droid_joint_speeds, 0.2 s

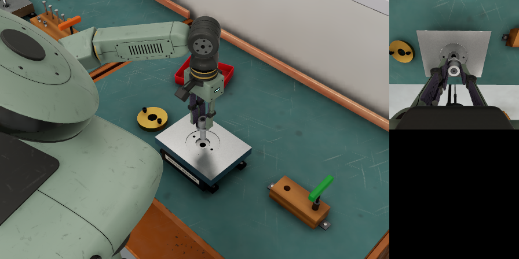R joints -60 107 67 121 64 100 128, 593 -29 160, -1 0 -100, -25 -97 0, 26. Torso joints 574. Base. Camera -151 -450 1006, 60 36 -72, 51 -86 -1

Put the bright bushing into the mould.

[-0.03, -0.09, 0.11, 0.11, 0.12, -0.08, -0.02, 1.00, 0.000, 0.000, 0.000, 0.00]
